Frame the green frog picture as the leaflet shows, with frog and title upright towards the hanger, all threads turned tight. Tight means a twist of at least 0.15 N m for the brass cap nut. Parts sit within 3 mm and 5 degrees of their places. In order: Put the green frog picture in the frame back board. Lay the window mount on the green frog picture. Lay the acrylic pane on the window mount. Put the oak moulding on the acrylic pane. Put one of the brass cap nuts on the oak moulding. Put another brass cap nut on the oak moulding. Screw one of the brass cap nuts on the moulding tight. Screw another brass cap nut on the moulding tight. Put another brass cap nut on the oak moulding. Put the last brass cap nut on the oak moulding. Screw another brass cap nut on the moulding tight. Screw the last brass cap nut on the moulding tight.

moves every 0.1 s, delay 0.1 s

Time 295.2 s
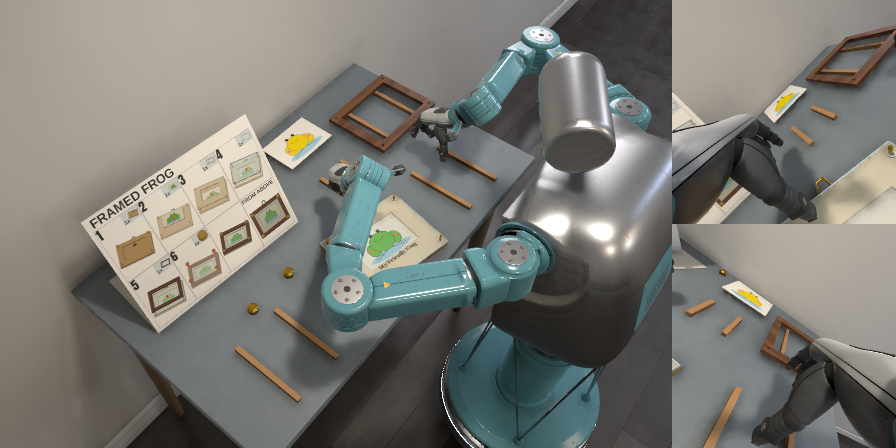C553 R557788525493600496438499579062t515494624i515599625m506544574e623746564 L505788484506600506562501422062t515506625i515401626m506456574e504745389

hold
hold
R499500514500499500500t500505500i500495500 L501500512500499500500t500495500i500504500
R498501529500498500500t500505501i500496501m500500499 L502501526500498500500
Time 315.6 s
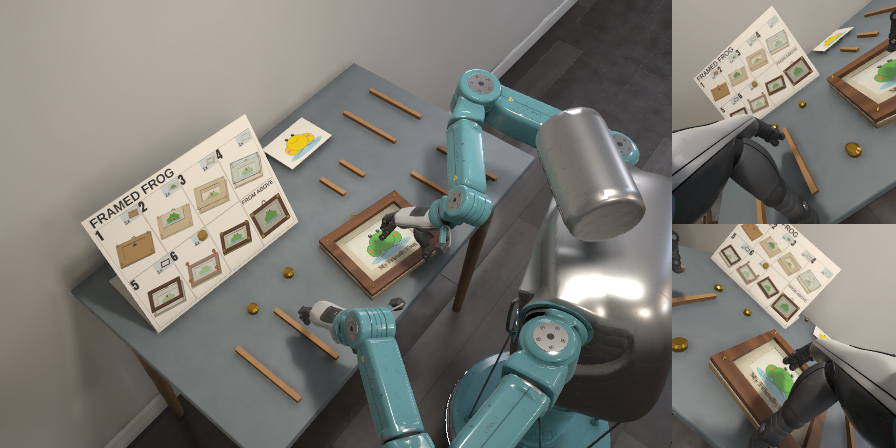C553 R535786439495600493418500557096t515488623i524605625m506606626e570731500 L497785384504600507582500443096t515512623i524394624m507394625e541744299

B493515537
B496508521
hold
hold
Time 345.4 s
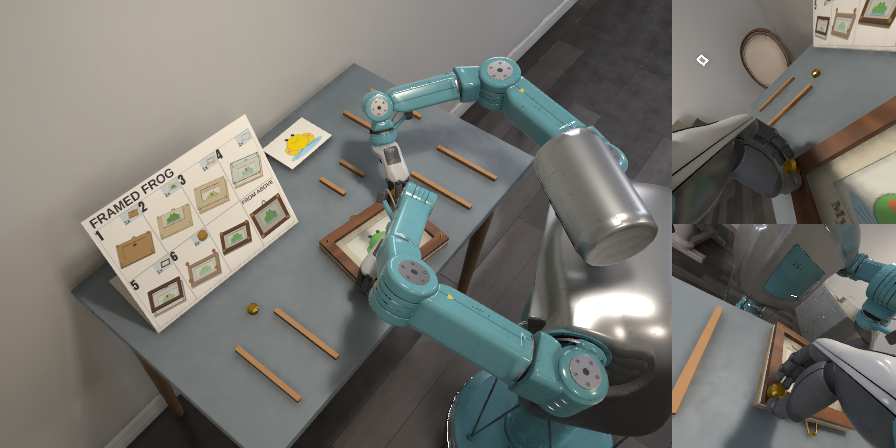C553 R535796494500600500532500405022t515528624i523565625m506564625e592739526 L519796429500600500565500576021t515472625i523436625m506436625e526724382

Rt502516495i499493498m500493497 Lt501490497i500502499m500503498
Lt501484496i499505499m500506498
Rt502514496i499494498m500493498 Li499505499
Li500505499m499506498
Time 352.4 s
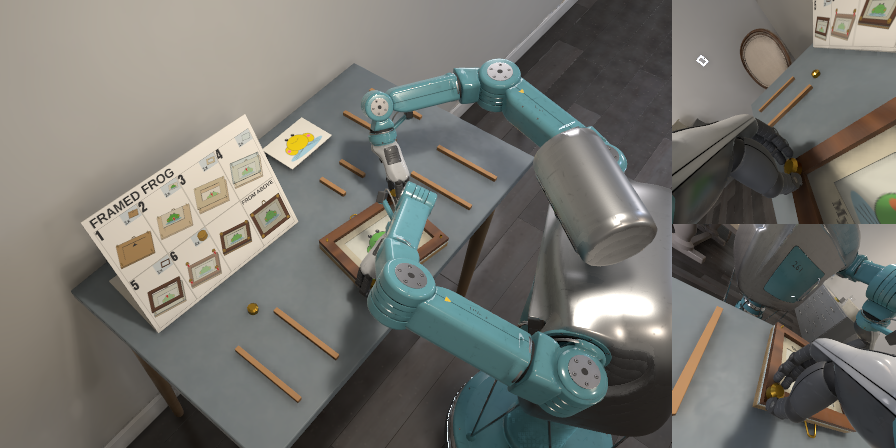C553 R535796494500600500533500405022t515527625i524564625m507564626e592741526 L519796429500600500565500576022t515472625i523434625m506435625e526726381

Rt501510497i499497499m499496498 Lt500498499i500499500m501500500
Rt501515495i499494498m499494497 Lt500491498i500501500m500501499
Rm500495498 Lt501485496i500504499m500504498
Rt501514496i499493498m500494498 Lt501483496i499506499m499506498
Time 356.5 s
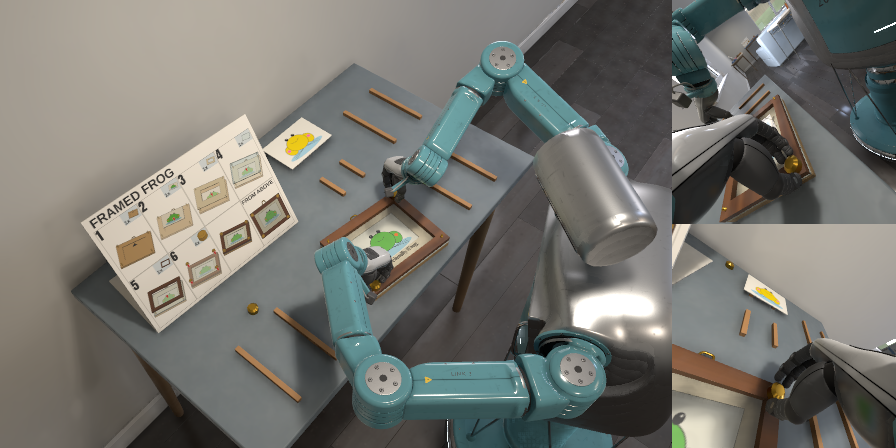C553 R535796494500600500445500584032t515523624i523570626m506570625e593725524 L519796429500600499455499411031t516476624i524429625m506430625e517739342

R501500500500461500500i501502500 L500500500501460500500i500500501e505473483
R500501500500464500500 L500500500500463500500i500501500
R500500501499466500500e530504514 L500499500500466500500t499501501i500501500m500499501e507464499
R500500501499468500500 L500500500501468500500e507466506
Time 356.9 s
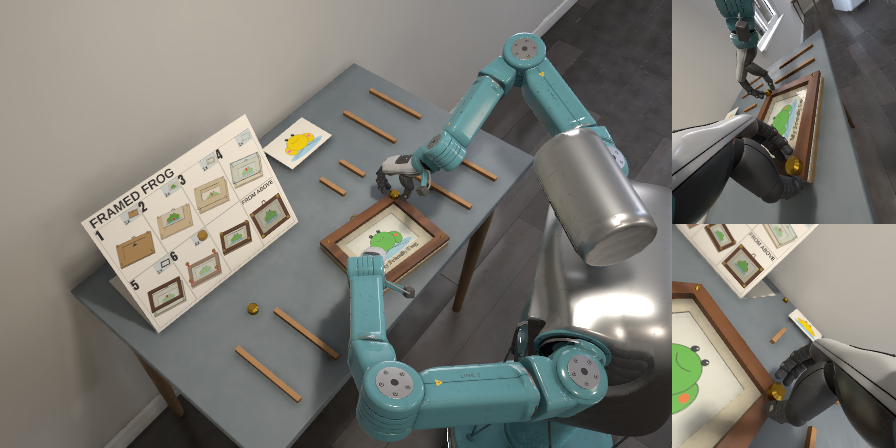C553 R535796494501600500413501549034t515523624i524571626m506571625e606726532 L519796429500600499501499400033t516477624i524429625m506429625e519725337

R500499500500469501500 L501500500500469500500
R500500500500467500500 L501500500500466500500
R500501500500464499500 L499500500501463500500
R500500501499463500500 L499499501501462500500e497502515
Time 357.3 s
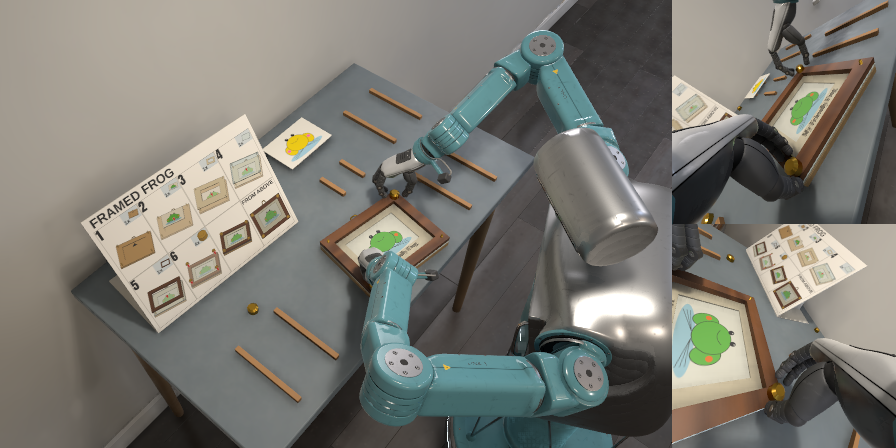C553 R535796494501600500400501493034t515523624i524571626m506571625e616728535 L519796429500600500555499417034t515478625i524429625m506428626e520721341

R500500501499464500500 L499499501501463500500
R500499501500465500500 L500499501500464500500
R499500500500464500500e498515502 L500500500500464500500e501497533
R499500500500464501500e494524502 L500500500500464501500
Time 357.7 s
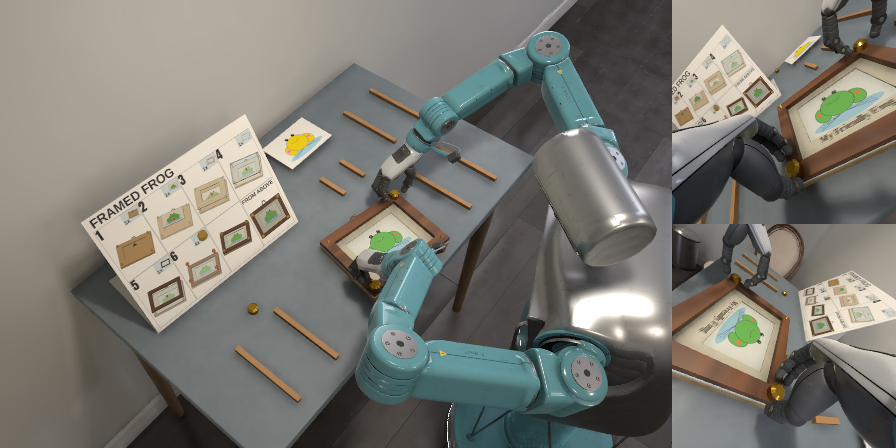C553 R535795494501600500414501449034t515523624i524571626m506571625e618732536 L519796429501600500587500451034t515478625i524429625m506428626e520721352

R501501501500462500500 L500500501500462500500
R501500500500458500500 L500500501500459500500
R500500499500457500500 L500500500500458500500e506503536
R500500499500457500500 L500500500500458500500
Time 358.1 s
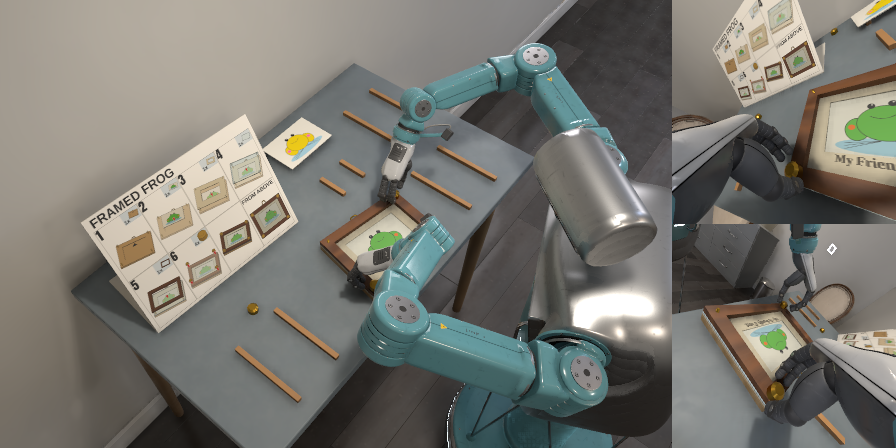C553 R535796494501600500465501406034t515523624i524571626m506571625e610738535 L519796429500600501599500517034t515478625i524429625m506428626e522722367

R500500499500457500500 L500500500499458500500
R499500499500458500500t500502500i500496500m500498500 L500501500499458500500t500496500i500502500m500503500
R499500500500463500500t500505500i500494500m500495500e468501484 L500500500500464500500t500494500i500505500m500506500e506509522
R500500500500470500500t500505500i500494500 L501500500500471500500t500494500i500505500e507501517
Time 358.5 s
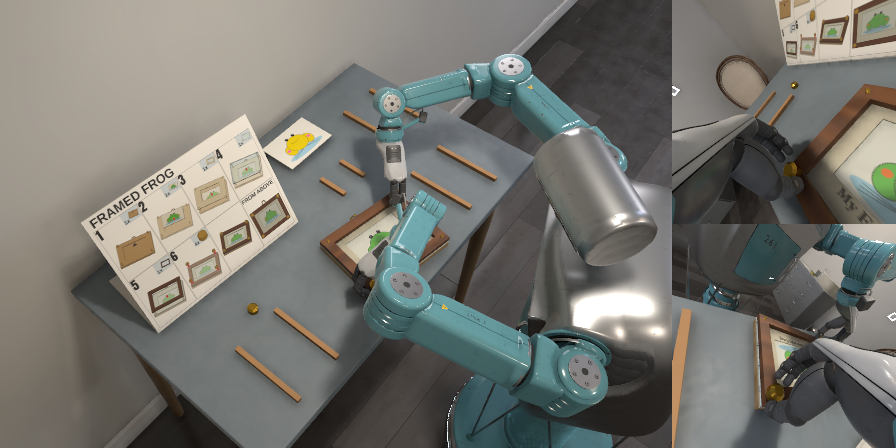C553 R535796494500600500517500402029t515524624i524568626m506569625e595740528 L519796429501600500576499564029t515475625i524431625m506431626e524726379

R500501500501482500500t500504500i500495500m500495500 L501501500500483500500t500499500i500505500m500506500e506496511
Rt500504500m500496500 L500501500500494501500t501497499i500501500m500501499
Rt500501500m501500500 Lt501492498i499501499m500502499e502496502
R500501500t501506499i499497499m500499499 L499501500t501487497i499504499m500503498
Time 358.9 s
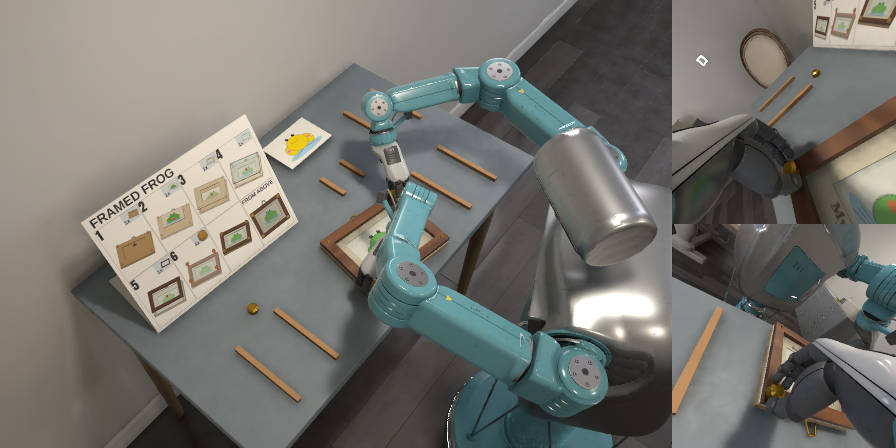C553 R535796494500600500533500406021t515528625i524563626m506565625e591740526 L520796430500600500565500576021t515472624i523436625m506436625e526725382

Rt501511497i499494498m500497498 Lt501484496i499505499m500505498
Rt501509497i499495498 Li500504499
Rt501509497 Lt501485496i500504499m500507498
Rt501510497
Rt501511497i499494498m500496499 L500500500
Lt501485495
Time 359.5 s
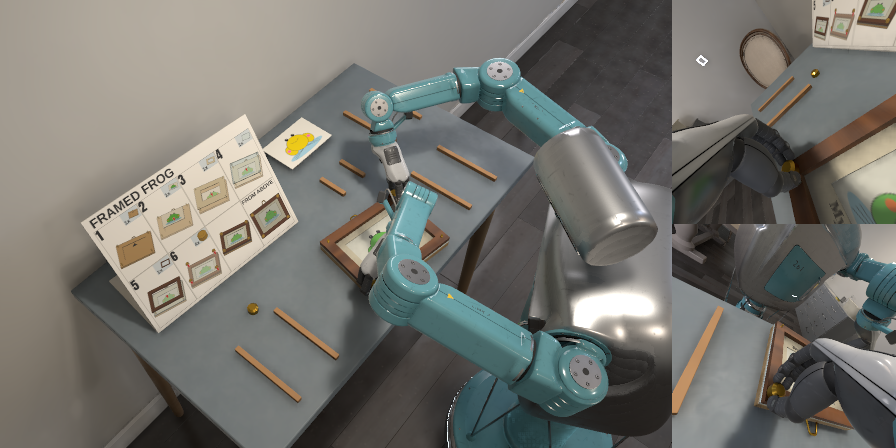C553 R535796494500600501533500405018t515530624i524562625m506563624e592740526 L520796430500600500565500576017t515470624i523440624m507437625e526724382

hold
Ri499495499
Rt501510498m500497499 Lt501487496
Rt500504499i500498499m500499499 L499500499t500494499i500501500m500503499
Rt500499500i500500499m500501500 Lt500501500i500499500m500499500
Ri500501500 L499500498
R500500499i500502500m500502501 Lt500499500i500497501
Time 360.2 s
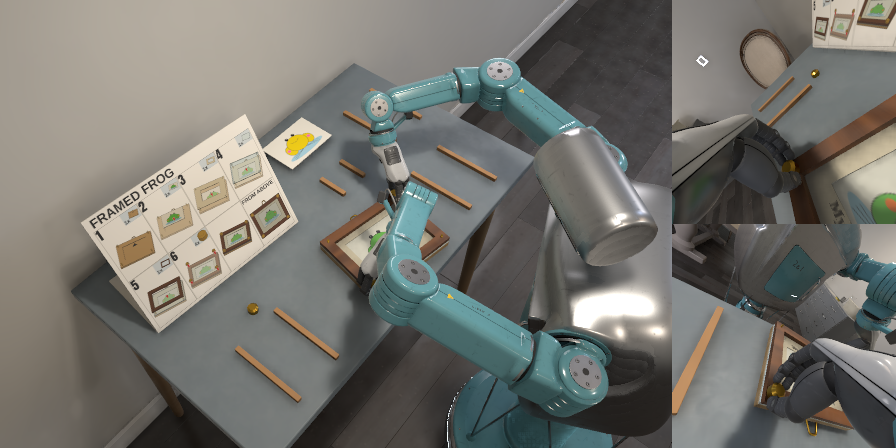C553 R535796494500600500533500405020t515528624i524563625m506564624e592740526 L520796430500600500566500576019t515472624i524439624m507436625e526724382

Rt500506499i500499500m500500501 L501500498t500493499i500500501m500502500
R500500499499501501500t501511498i499496499m500497499 L501500498500501500500t500488498i500503500m499505499
Rt501516496i499494499m500494498 L501501498t501483495i499506498m499507498
R500501499500500500500i499494498 L500501498t500486496m500505498
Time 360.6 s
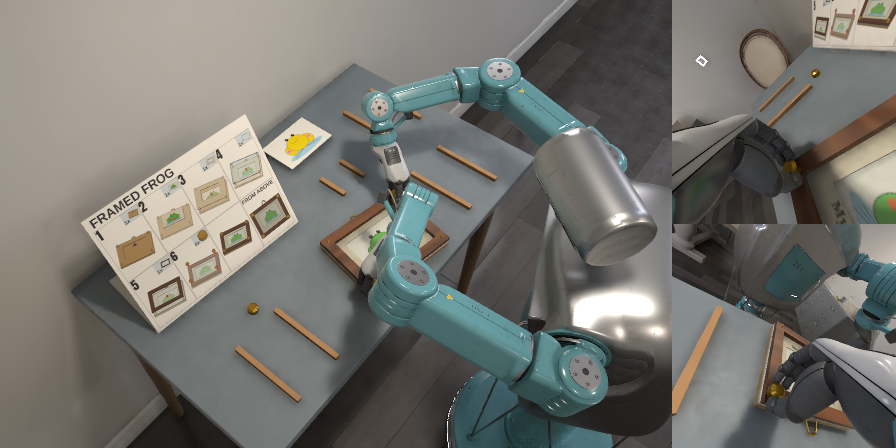C553 R535796494499600500532500405018t516530624i524563625m506563624e592740527 L520796429500600500566500575018t516471625i524439625m506437625e526724381

Rt501515496i499493498 Lt499490497i499502499m500503499
Rm499495498 Lt499492498
R500500499500503500500 L500500498499503499500i500501500
R500500499500506500500 L500500498499506499500
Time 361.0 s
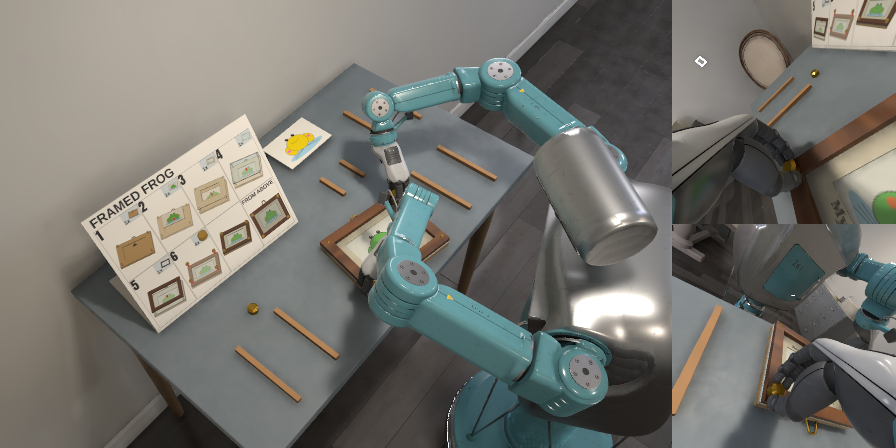C553 R535796494500600500531500405017t516530624i524562625m506563624e592740527 L520796429500600500567500575018t517470625i523438625m506437625e526724381

R500500499500509500500 L500500499500508500500m500502499
R500500499500509500500 L500500499500509500500t498493498
R500500499500509500500 L500500499500510500500
R500500499500509500500 L500500498500510500500
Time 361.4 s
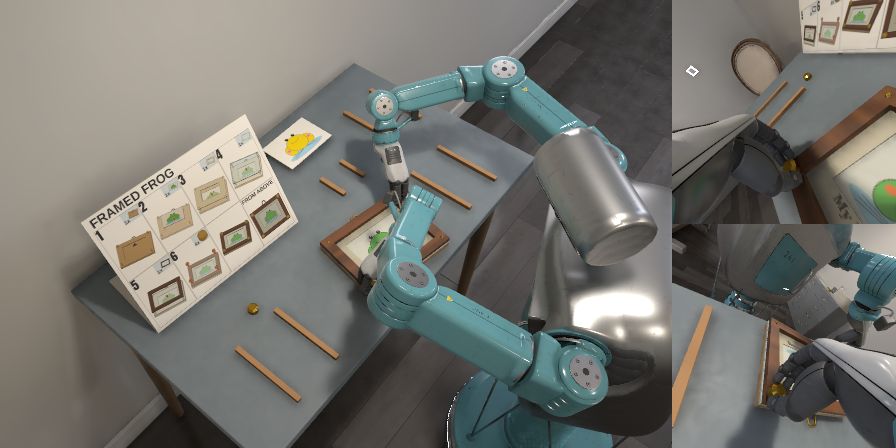C553 R535796494500600500519500402017t515530624i524562625m506563624e596740529 L520796429500600500575500566018t517470624i524438625m506437625e525723379

R500500499500511500500t501513496i499494498 L499500498500511500500
R500500499499513500500 L499500499500513500500t497492498
R500500499499514500500t501510497i499496499m500497499 L500500499500514500500t497491498
R500500499500514500500t501509498m500498500e510495505 L500500499500514500500m500503499
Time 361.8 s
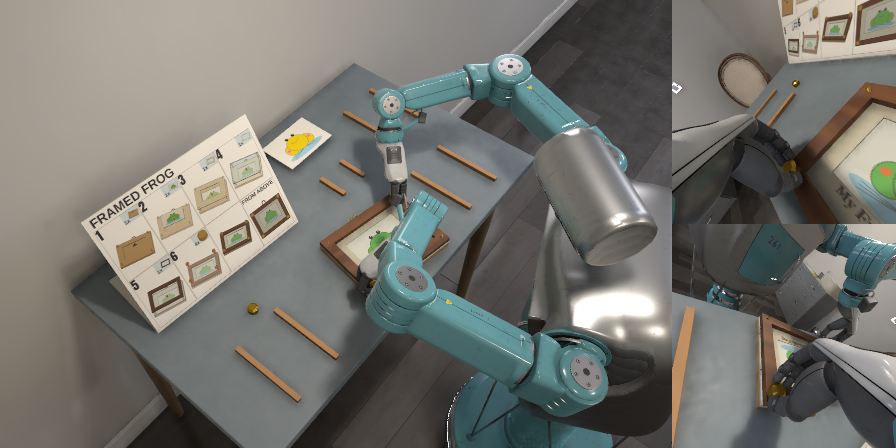C553 R535796494500600500502500400017t515530624i524562625m506563624e600740531 L520796429500600500586500552018t516471624i524438625m506437625e525722376

R500500500500494500500 L499500499500494500500t498491498
R500500500
hold
Lt500491498
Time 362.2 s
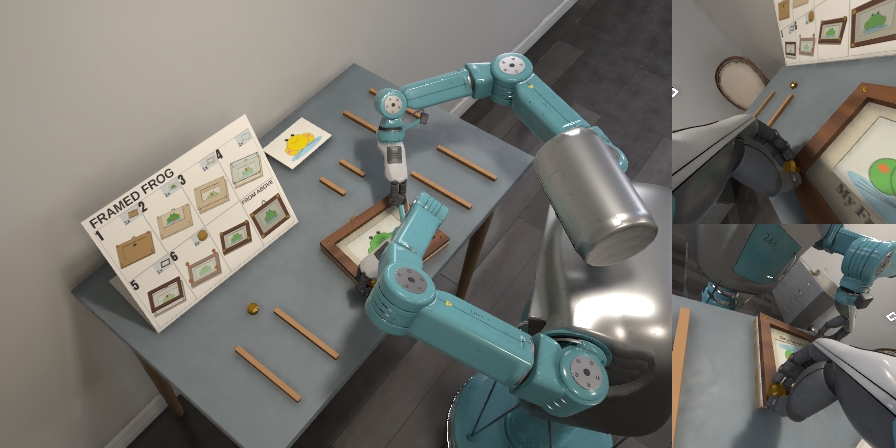C553 R535796494500600500504500400018t515530624i524563625m506563625e599740530 L520796429500600500584500554018t515471625i524439625m506436625e525723377

hold
R500500500500507500500t500508498i499496499 L500500500500507500500t501493498m500502499
R500500500500518500500t500507498 L500500500500518500500t501494499i500500499
R500500500500529500500 L500500499500529500500t500495499
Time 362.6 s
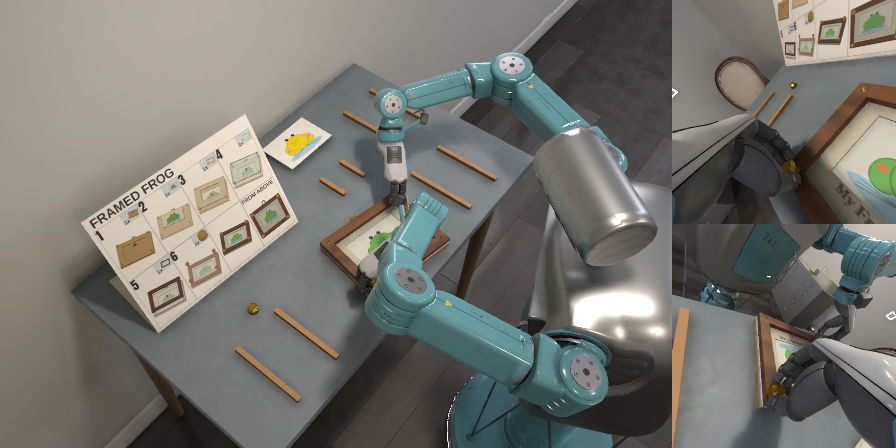C553 R535796494500600500497500400018t515530624i524563625m506564625e602740532 L520796429500600500588500547018t515470625i524438625m506436625e524722375

R499500500500537500500t501506498i500496499 L499500499500537500500e495490474
R499500500500541500500 L499500500500542500500t499492498i500502500m500503499
R500500500500543500500t501508498 L499500500500543500500t499489497m500504499
R500501500500542500500t501510497i499495498m500496498 L499500499500542500500i499503500e495496462
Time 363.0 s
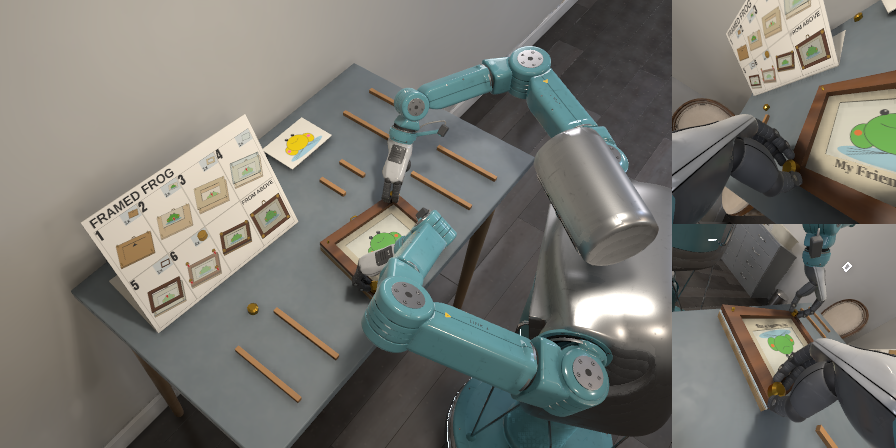C553 R535796494500600501444501417018t515530624i524563625m506564625e615738536 L520796429500600500600500493018t516471625i524439625m506437625e521719362

R500500501500539500500t502511497i498494498m500495498 L499500499500540500500
R500500501500538500500t502511497 L498500500500538500500t498491498i500501500m500503499
R499500500500538500500t502512497i498492498m500494498 L498500499500538500500t498493498m500502499e500499466
R499500500500538500500t501513497 L498500499500538500500t498494498
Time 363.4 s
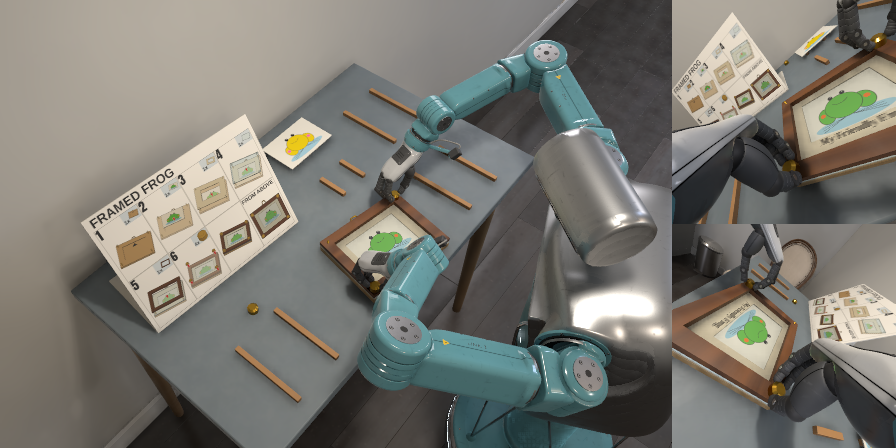C553 R535796494501600501405501469017t515531624i524563625m506564625e620735537 L520796429500600500575500433018t517470625i524439625m506437625e520718347

R499500501500539500500 L498501500500539500500t498495499i500500499m500501500
R499500501500540501500t501511497 L499501500500540499500e504494484
R499500501500536501500t501509497i499494498m500495498e482503496 L499500500500537499500t498493498i499501499m500502499e507485496
R499500501500531501500t501508498i499495499m500496499 L498499501501531500500t498492498i499504500m500504499
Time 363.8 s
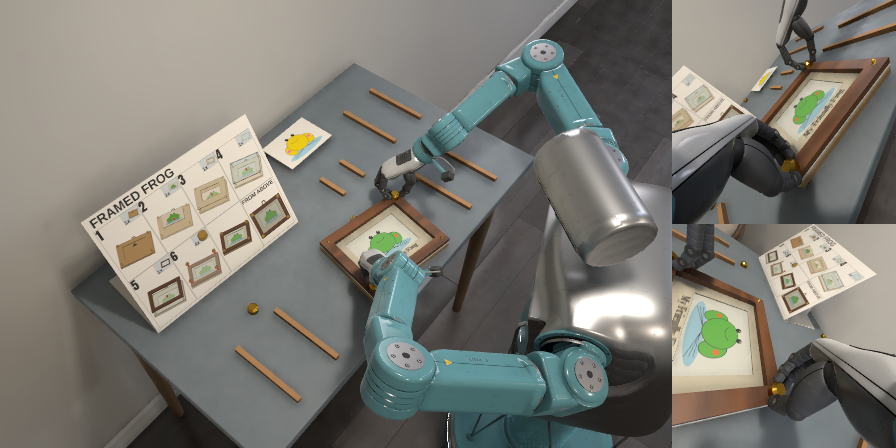C553 R535796493500600500403500524017t515531624i524563625m506564625e614735535 L520796429501600499527499404018t516470624i524437625m506436625e522715341

R499500502500528500500t501505499i499497499m500498499 L498499502501527501500i499505499m500504498e496514492
R500500501500528500500 L498499501501528500500t498490497m500504498e490539485
R500500500500532500500t502505499 L500499501500532499500t498493498i500503499m500503499e488554490
R500500500500536499500m500498499e466494484 L500499500500536500500
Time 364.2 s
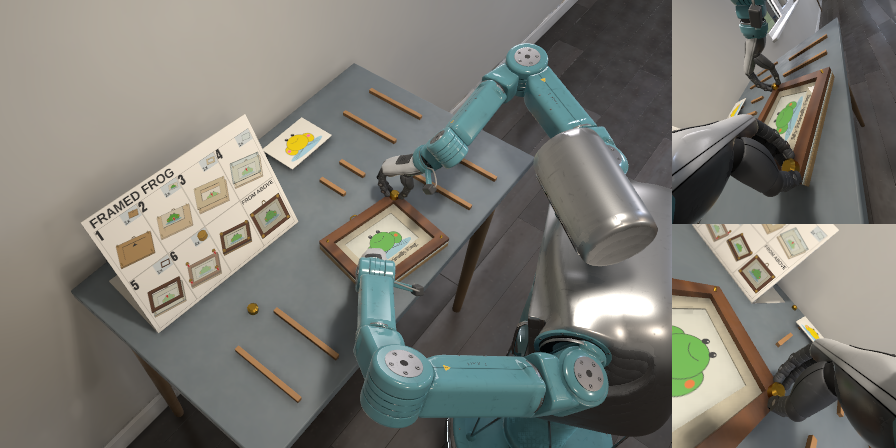C553 R535796494500600500419500559019t514530624i524563625m506564625e603736532 L520796429500600499490499400017t516469624i524438625m506436625e519729337

R500501501500539499500e464492480 L500499500500540500500t498494498
R501500500500542500500t502506498 L500499500500543500500t498495499m500503499
R501500500500543500500t502507498e467491476 L500499501501543500500t498496499i499503499
R500500500501541499500t503508498i499495499m500497499e470480474 L501500501500542500500t498495499
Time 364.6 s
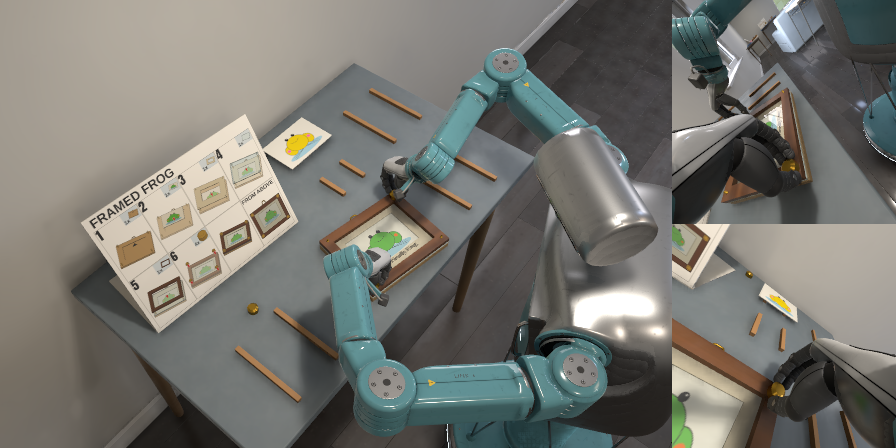C553 R535796494500600499474501597019t514530624i524563625m506564625e588732523 L520796429500600500430500429018t517470625i524438625m506436625e517740346

R500499500501536500500e476477475 L500500501500537500500t497493498
R500499500500528500500t503509498i499494498m500496499e484483481 L500500501500529500500t498492498
R500499500500516500500 L501500501500515500500
Rt503508498 L501500501500505501500t497492498i500503500m500503499
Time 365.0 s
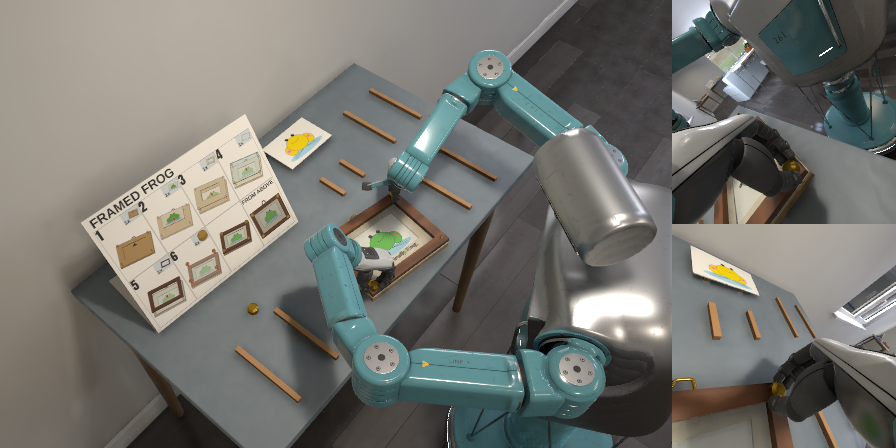C553 R535796494500600500514500599018t514531624i524563625m506564625e581726515 L520796429501600500407501463018t517470624i523439625m506436625e517742357

hold
Rt504509497m500495498
Rt503507499i499496499m500496499 Lt498494498i500501499m500502499
Rt501502500i500499500m500499500 Lt499498500i500500499m500501500
Rt500499500i500501500m500501500 Lt500501500i500499500m500499500
Rt500498500i500501500m500501500 L500499501499499501500t500501500i500498500m500498500
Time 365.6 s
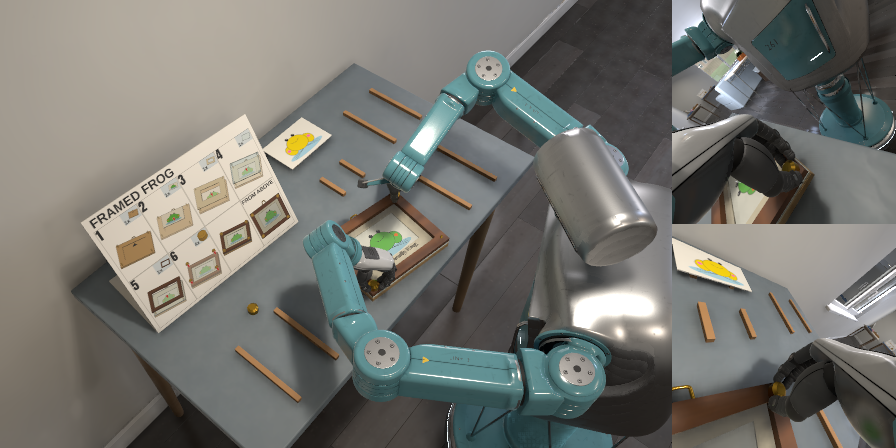C553 R535796494500600500515500599020t514530624i524564625m506565626e581726515 L520796429501600501407501464019t518472625i524439624m506436625e517742357

R500499500t500498500i500502500m500502500 Lt499501500i500497501m500497500
R500498500t500498500i500502500m500503500 L499498501t499502500i500497500m500497500
R501497500500499500500t501495500i500506500m500505500 L499497501t499506499i500493500m500494500
R501496501t501495500 L499497502t498506499i500493500
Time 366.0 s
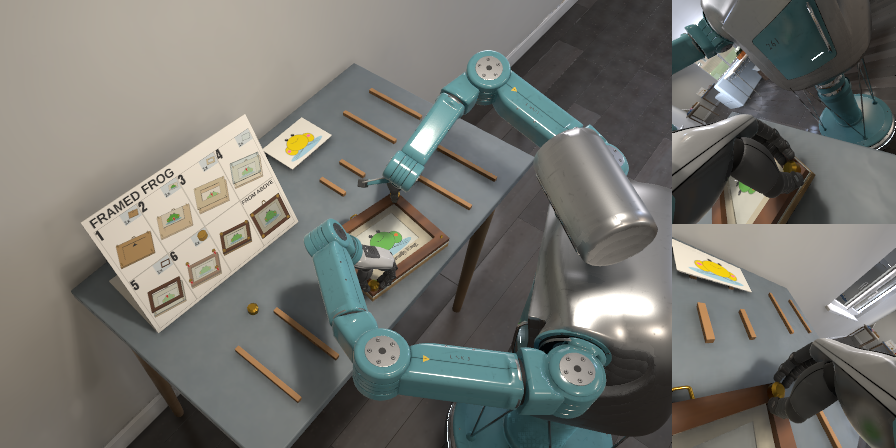C553 R535795494500600500515500599024t513528624i524566625m507568625e581725515 L520795429500600500407500464024t517474625i524436625m506433625e517742357

R501497501500497501500t501496500 L499498502499497501500t498503500i500494501
R501498501500488501500 L499499502499488501500
R501499501500477500500 L500500501500477500500
R500500500500467500500e518493513 L500500499501467500500
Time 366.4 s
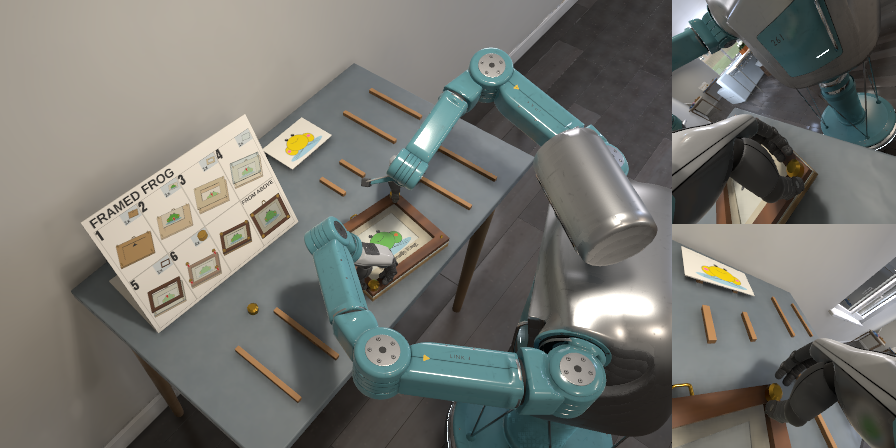C553 R535794494500600500496500600033t515523624i524571625m507571626e584724518 L520795430499600499415499447034t515478625i524429626m506429625e517741353

R500500500500461500500 L500500499500461500500
R501500500500459500500 L500499500500459500500
R500500500500459500500 L500500501501458500500e504479473
R500500500500459500500 L500500500501458500500
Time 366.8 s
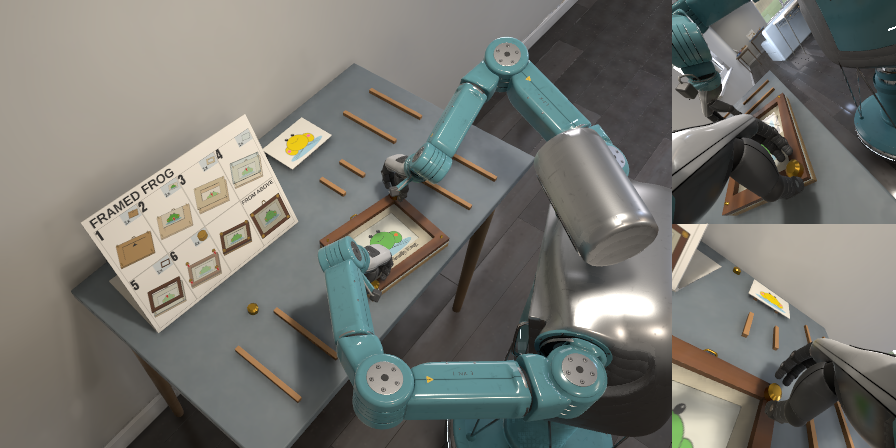C553 R535794494500600500440500580033t515523624i524571625m507571626e596723526 L519795430500600498460498408034t515478625i524429626m506429625e517735340

R500500500500460500500e536504519 L500499499501460500500e507464490
R501500501500464500500 L500499500501463500500
R500500501499467501500 L500500500500466499500
R500500500499466500500 L501500500500466499500e501495503
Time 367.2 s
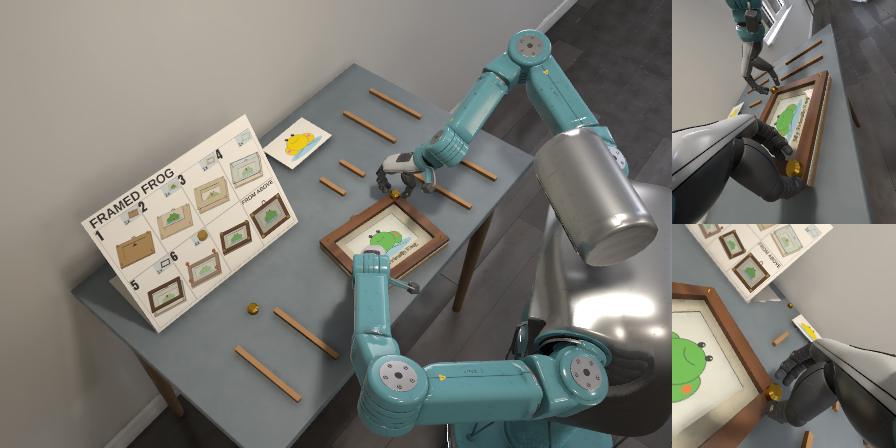C553 R535794494500600500409500542033t515523624i524571625m507571626e611726533 L519795430500600499509499400034t515478625i524429626m506429625e520721338

R500500500500462500500 L500500500500462500500
R500500500500461500500e520510506 L498499501501459501500
R500501501499462500500 L499499502501461501500
R500501501499463500500 L499500501500463500500
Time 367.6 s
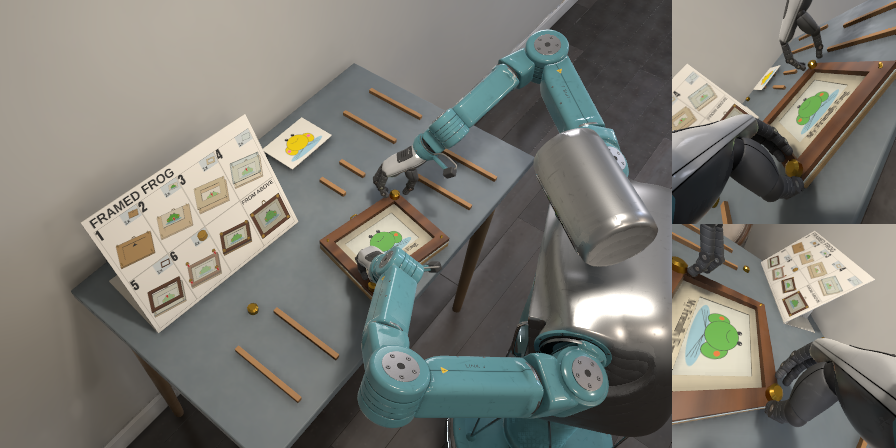C553 R535794494500600500401501487033t515523624i524571625m507571626e619729536 L520794430501600499560499420034t515478625i524429626m506429625e519723343

R499499501500464500500 L500500500500464500500
R499499501500465500500e495514501 L500500500500464500500
R500500500500467500500e492519501 L500500500500467500500
R501501500500471500500 L500500500500472500500
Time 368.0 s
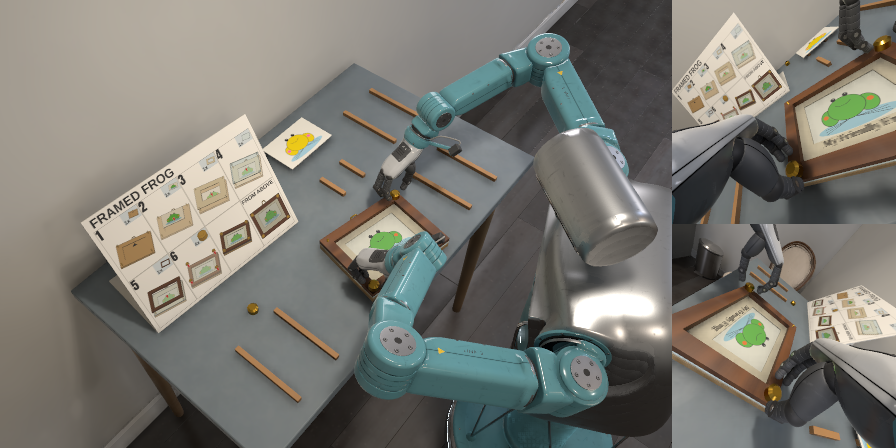C553 R535794494501600500421500439033t515523624i524571625m507571626e618734536 L519794430501600500593499463034t515478625i524429626m506429625e519723355

R500503499500482501500 L500503500500483500500
R500505499 L500505500
R500505500 L500505500
R500503500t501502500i500498500m500497500 L500503500t500496500i500503500m500502500
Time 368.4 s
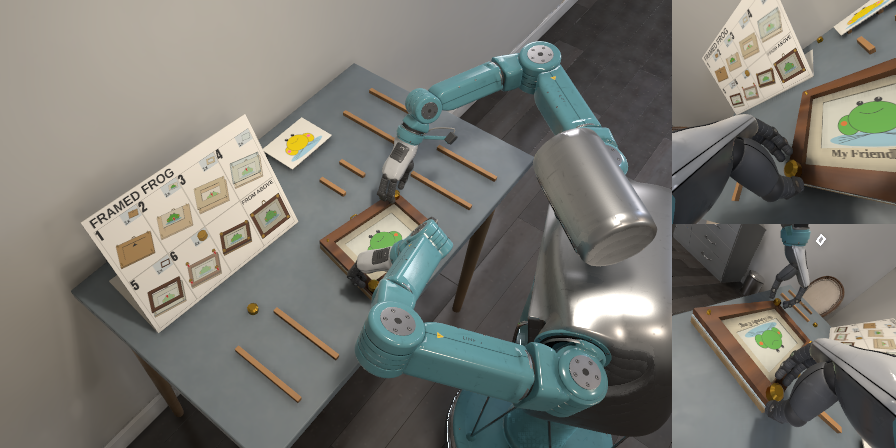C553 R535796494500600500436500423033t515523624i524571625m507571626e616737536 L519796430501600500598499483034t515478625i524429626m506429625e519724360

R500502500t501508500i500492500m500492500 L500502500t500490500i500509500m500508500
Rt500509500i500490500m500490500 Lt500488500i500512500m500512500
Rt500506499i499497499m500497499 Lt500496499i500502499m500501499
Rt501514496i499495498m500495497 Lt501491496i499502498m500501498
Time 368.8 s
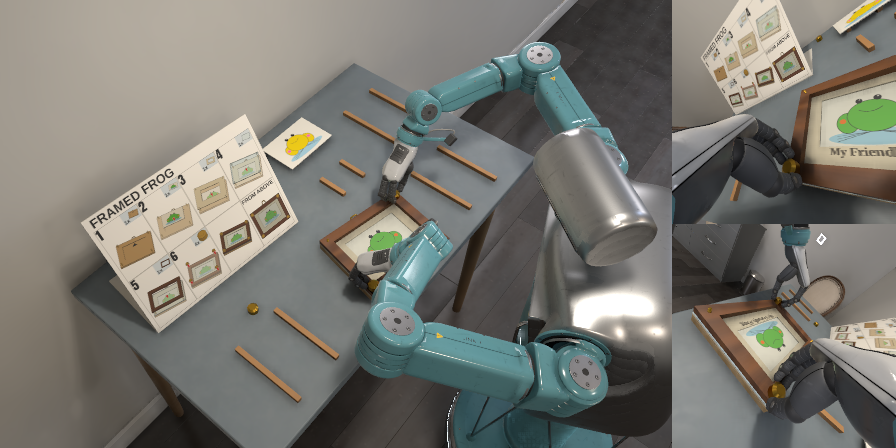C553 R535796494500600500436500423020t515529624i524563626m507564626e615737536 L520796430501600500598499482018t515471625i524438626m507437626e519724360

Rt502522492i498492497m499491495 Lt502481493i499505497m499505496
Rt502523492i499490497m499490496 Lt502475491i498509497m499509497
Rt502523492i499490497m499488495 Lt502478492i499510497m499509497
Rt502520493i499491497m500489496 Lt502478492i498511497m500510496
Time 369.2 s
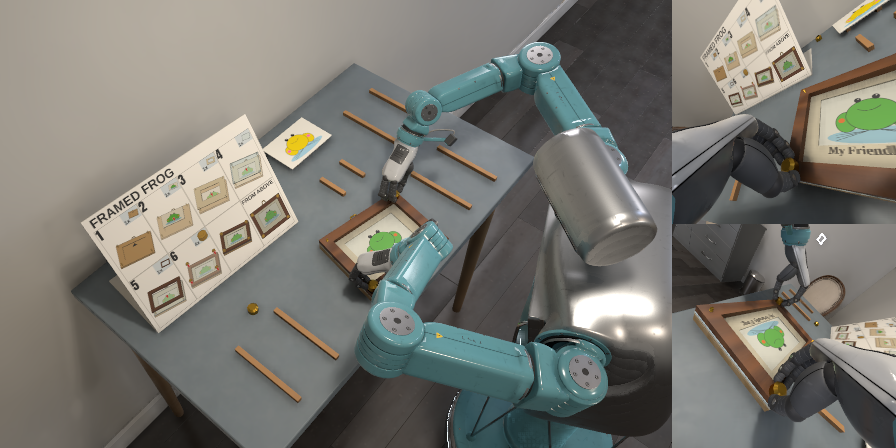C553 R535797494500600500436500423016t515531624i524562624m506564625e616737536 L519797430501600500598499482016t515468624i523438625m506436624e519725360

Rt501515495i499494498m500492497 Lm500511496
hold
Lm500510496
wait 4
L501498500
hold
hold
R500499500500508500500 L500498500500508500500e501495495
R500499500500517500500 L500498500500516500500
R501499499500520500500 L500498500500520500500
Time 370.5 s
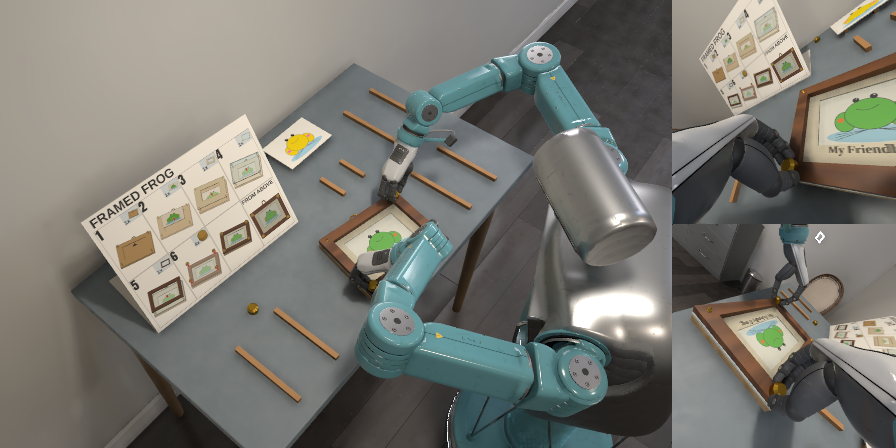C553 R535797494500600500430500429016t515532624i524562624m506564625e617736536 L519797430501600500597499474016t516468624i523438625m506436624e519723357

R500499500500520500500 L500499500500521500500
R500499500500520500500 L500499500500520500500
R500499500500521500500t504517495m499490497 L501499500500520500500
R500499500500521500500t504518494m499489496 L501499500500520500500e501497484
